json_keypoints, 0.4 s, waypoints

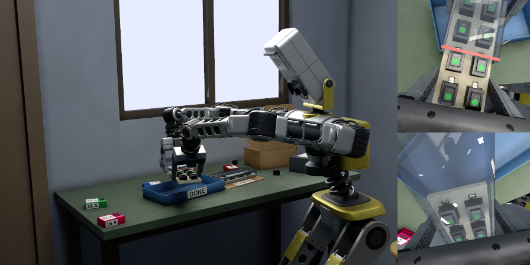R 480 -283 128, 0 26 -97, -100 0 0, 89. L 480 -157 130, 0 -48 -88, -100 0 0, 83. Base. Camera 910 1453 557, -28 -95 -16, -96 29 -3
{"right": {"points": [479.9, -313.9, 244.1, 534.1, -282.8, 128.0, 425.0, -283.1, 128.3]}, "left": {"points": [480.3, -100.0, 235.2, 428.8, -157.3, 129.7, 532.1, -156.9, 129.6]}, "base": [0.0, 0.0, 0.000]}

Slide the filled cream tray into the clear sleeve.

{"right": {"points": [479.6, -313.7, 244.5, 532.5, -282.6, 128.3, 425.8, -282.9, 128.7]}, "left": {"points": [480.1, -119.8, 235.1, 432.7, -178.1, 129.9, 529.0, -177.1, 130.0]}, "base": [-0.1, 0.1, 0.000]}
